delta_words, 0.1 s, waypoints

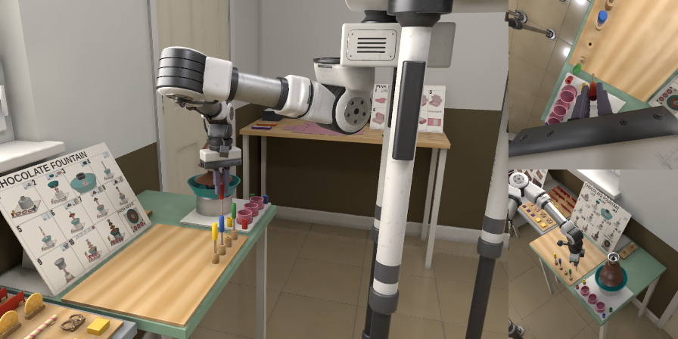R -95 408 1137, 0 100 -3, -91 -1 -42, 13. Base. Camera 562, 0 29 96, 100 0 0

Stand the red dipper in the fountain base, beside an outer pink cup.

R right 16 up 3 away 35 ccw 1 close 12 B499500500
